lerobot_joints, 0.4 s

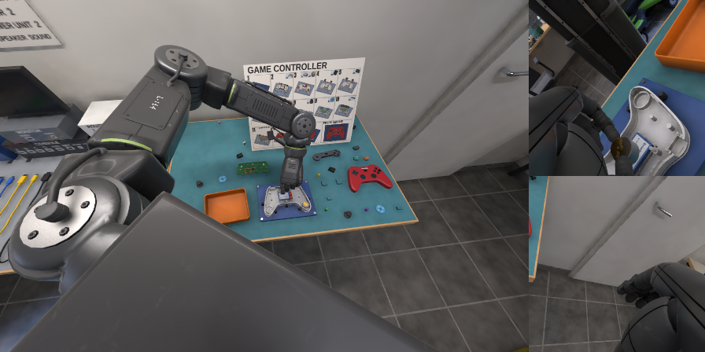R joints -62 68 89 125 88 -80 13, 350 -456 290, 0 0 -100, 100 0 0, 81, tips 13 -10 103, 18 89 104, 3 89 105, -11 90 102, -24 88 86. L joints 90 33 -115 99 125 -73 -110, 382 105 63, 1 0 -100, 95 32 1, 8, tips 15 -24 91, 15 -52 92, 5 -37 56, -8 -35 50, -18 -34 45. Torso joints 767. Base. Head 29 59. Camera 112 32 571, 45 25 -85, 48 -88 0
{"right_j1.pos": -62.1, "right_j2.pos": 68.0, "right_j3.pos": 89.1, "right_j4.pos": 125.1, "right_j5.pos": 87.5, "right_j6.pos": -80.4, "right_j7.pos": 13.3, "right_grip.pos": 100, "right_thumb_x.pos": 12.5, "right_thumb_y.pos": -10.3, "right_thumb_z.pos": 103.3, "right_index_x.pos": 17.8, "right_index_y.pos": 89.0, "right_index_z.pos": 104.3, "right_middle_x.pos": 3.3, "right_middle_y.pos": 89.5, "right_middle_z.pos": 105.3, "right_ring_x.pos": -10.6, "right_ring_y.pos": 89.9, "right_ring_z.pos": 102.2, "right_little_x.pos": -23.7, "right_little_y.pos": 87.8, "right_little_z.pos": 85.8, "left_j1.pos": 90.2, "left_j2.pos": 33.0, "left_j3.pos": -115.2, "left_j4.pos": 98.5, "left_j5.pos": 124.5, "left_j6.pos": -72.9, "left_j7.pos": -109.5, "left_grip.pos": 10, "left_thumb_x.pos": 14.5, "left_thumb_y.pos": -23.6, "left_thumb_z.pos": 90.7, "left_index_x.pos": 15.2, "left_index_y.pos": -52.3, "left_index_z.pos": 92.0, "left_middle_x.pos": 5.2, "left_middle_y.pos": -36.8, "left_middle_z.pos": 56.1, "left_ring_x.pos": -8.4, "left_ring_y.pos": -34.8, "left_ring_z.pos": 50.1, "left_little_x.pos": -17.9, "left_little_y.pos": -34.1, "left_little_z.pos": 45.0, "t1.pos": 766.5, "forward.pos": 0.0, "left.pos": 0.0, "turn_left.pos": 0.0, "pan.pos": 28.8, "tilt.pos": 58.6}

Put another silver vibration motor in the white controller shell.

{"right_j1.pos": -62.0, "right_j2.pos": 68.3, "right_j3.pos": 89.5, "right_j4.pos": 124.9, "right_j5.pos": 87.7, "right_j6.pos": -80.8, "right_j7.pos": 13.3, "right_grip.pos": 100, "right_thumb_x.pos": 12.5, "right_thumb_y.pos": -10.3, "right_thumb_z.pos": 103.3, "right_index_x.pos": 17.8, "right_index_y.pos": 89.0, "right_index_z.pos": 104.3, "right_middle_x.pos": 3.3, "right_middle_y.pos": 89.5, "right_middle_z.pos": 105.3, "right_ring_x.pos": -10.6, "right_ring_y.pos": 89.9, "right_ring_z.pos": 102.2, "right_little_x.pos": -23.7, "right_little_y.pos": 87.8, "right_little_z.pos": 85.8, "left_j1.pos": 98.0, "left_j2.pos": 24.8, "left_j3.pos": -126.4, "left_j4.pos": 111.9, "left_j5.pos": 120.3, "left_j6.pos": -73.9, "left_j7.pos": -124.3, "left_grip.pos": 0, "left_thumb_x.pos": 14.4, "left_thumb_y.pos": -25.1, "left_thumb_z.pos": 89.1, "left_index_x.pos": 14.9, "left_index_y.pos": -48.7, "left_index_z.pos": 90.0, "left_middle_x.pos": 5.2, "left_middle_y.pos": -36.9, "left_middle_z.pos": 56.7, "left_ring_x.pos": -8.5, "left_ring_y.pos": -34.9, "left_ring_z.pos": 50.1, "left_little_x.pos": -17.5, "left_little_y.pos": -34.2, "left_little_z.pos": 44.8, "t1.pos": 764.3, "forward.pos": 0.1, "left.pos": 0.0, "turn_left.pos": 0.0, "pan.pos": 28.8, "tilt.pos": 58.6}
